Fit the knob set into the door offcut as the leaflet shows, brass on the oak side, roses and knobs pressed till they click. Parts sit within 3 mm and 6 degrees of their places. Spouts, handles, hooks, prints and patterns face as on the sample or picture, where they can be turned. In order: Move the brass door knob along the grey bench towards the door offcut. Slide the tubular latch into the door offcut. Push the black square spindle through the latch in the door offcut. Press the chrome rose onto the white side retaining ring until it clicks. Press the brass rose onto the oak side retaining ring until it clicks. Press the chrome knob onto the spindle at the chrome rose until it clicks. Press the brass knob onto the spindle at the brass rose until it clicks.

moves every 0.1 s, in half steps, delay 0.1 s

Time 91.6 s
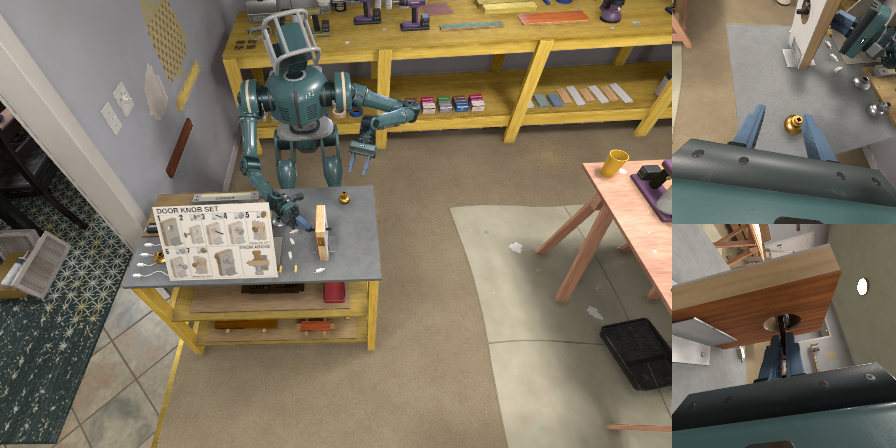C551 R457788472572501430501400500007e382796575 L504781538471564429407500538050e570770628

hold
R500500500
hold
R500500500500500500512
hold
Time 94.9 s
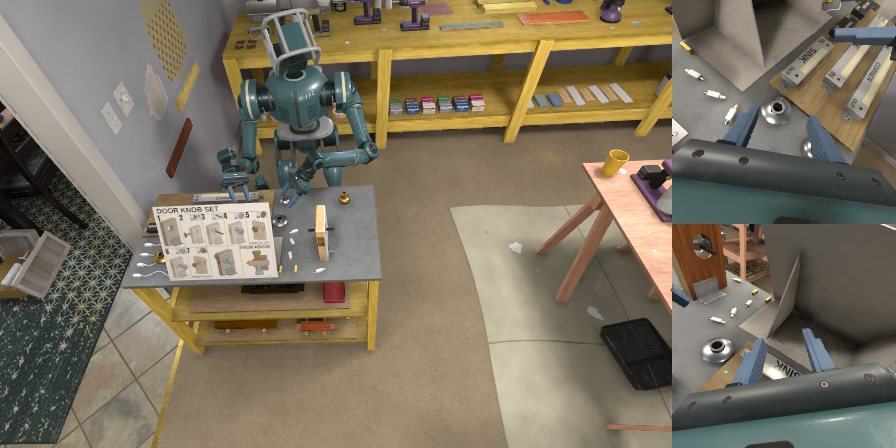C551 R383783507533542415424458450050e371817601 L427793515437568463450500586064e517786577

R440498528524516480500e467486489
R440498528525516483500e441484496
R441498529525516483500e425478503
R444498529525516483500e422476508
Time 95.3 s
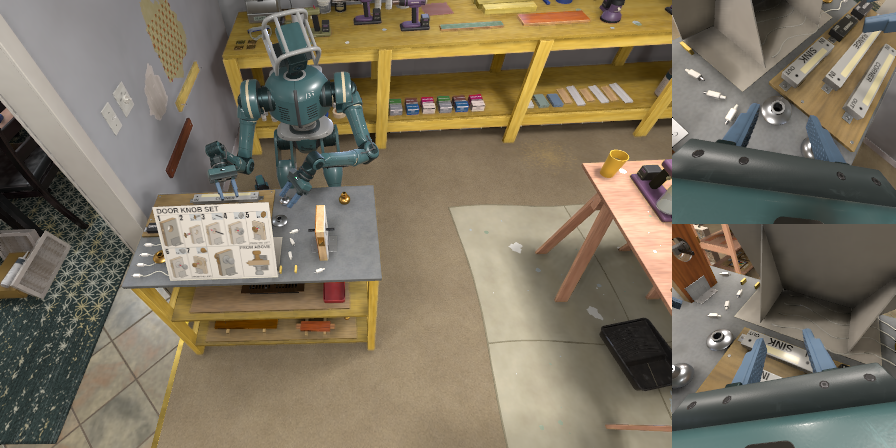C551 R368782515528555421412481456050e359813600 L427793515437568463450500586064e517786577

R448498526523514482500e426474513
R458500521518512486500e438476513
R469500516513508491500e454480514
R485500509508504495500e474488507
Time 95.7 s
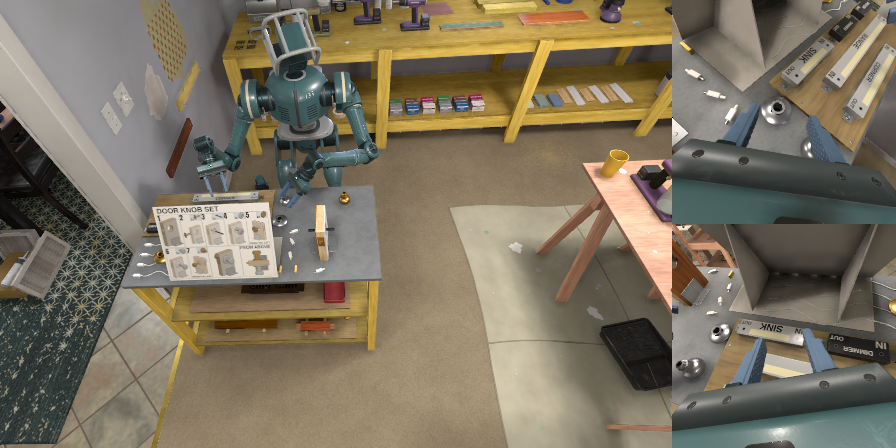C551 R358782519527562427407497463050e347809602 L427793515437568463450500586064e517786577

hold
L500500500
hold
hold
hold
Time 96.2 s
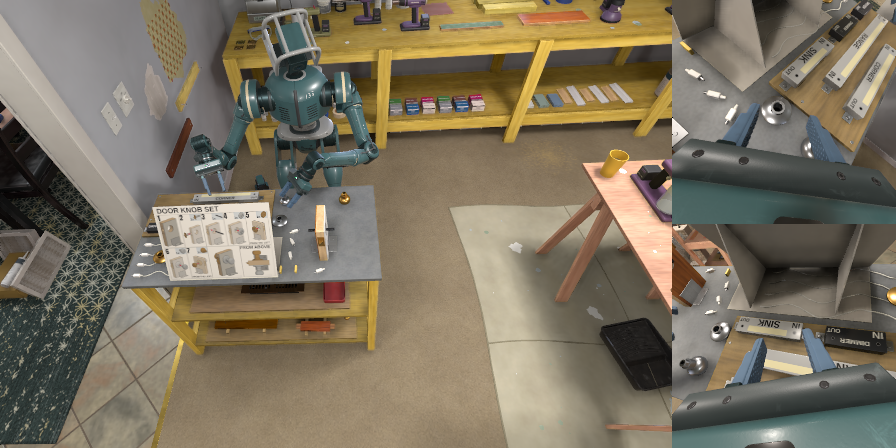C551 R356782521527564428406500465050e344808603 L427793515437568463450500586064e517786577

hold
L498500499
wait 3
L489520491500500500480
L477540481
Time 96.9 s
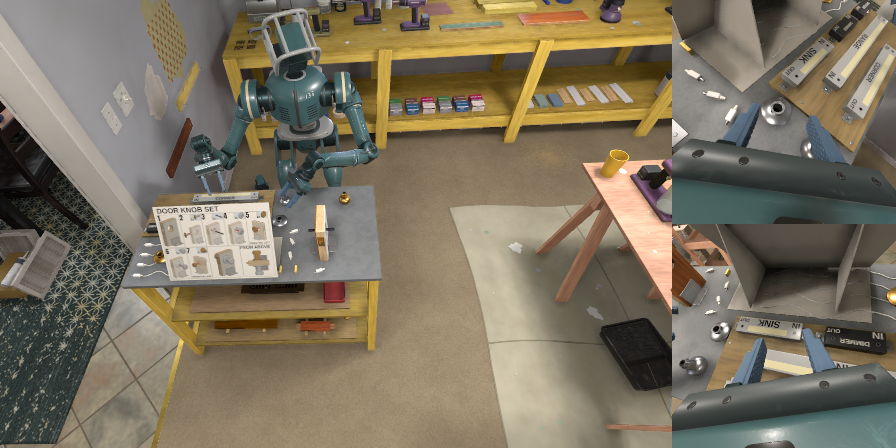C551 R356782521527564428406500465050e344808603 L427793515437568463450500586064e517786577

R498500499 L469554474
L468556473
L473552479
L481544486
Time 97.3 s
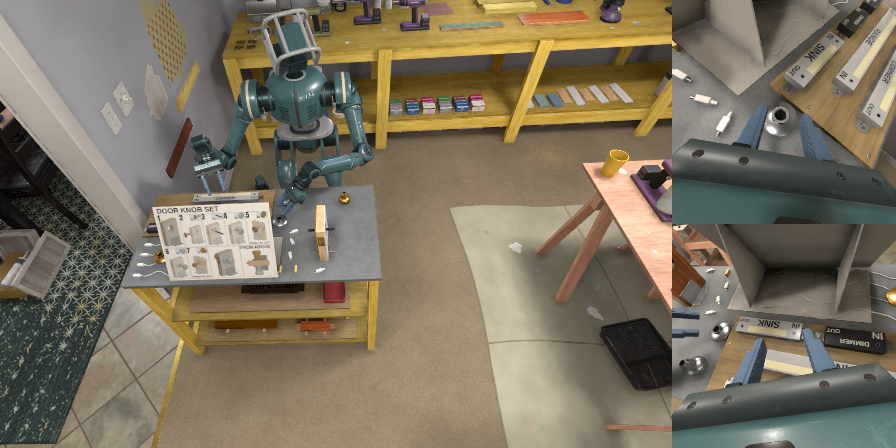C551 R356781520527564428406500465050e344808603 L420805509437568463450500587044e509789577

L485538490
L488534493
L493522496
hold
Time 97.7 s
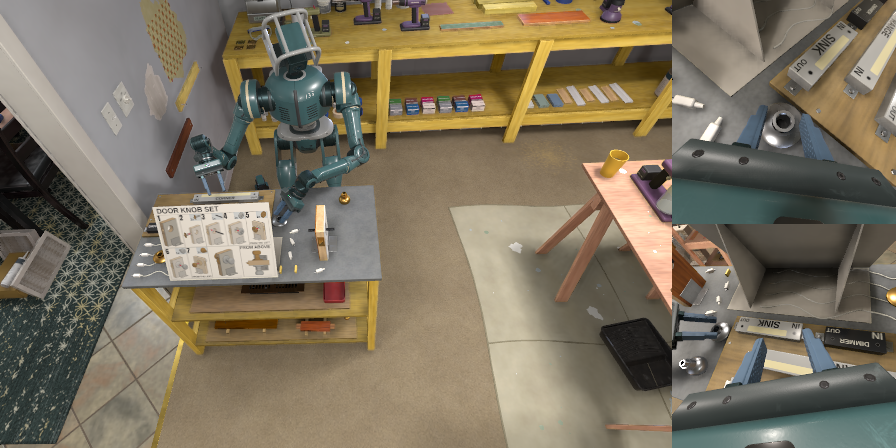C551 R356781520527564428406500465050e344808603 L417812507436568463450500587044e506790578

hold
hold
L502498501
L501496503500500500460
L499496502500500500460
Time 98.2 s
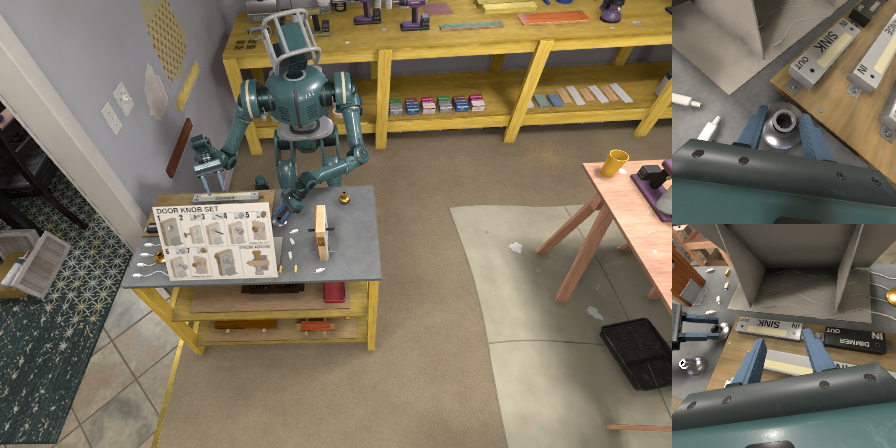C551 R356781520527564428406500465050e344808603 L417813507437568463450500587044e506791578

L500498500500500500460
hold
L500500500
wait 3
L503474502
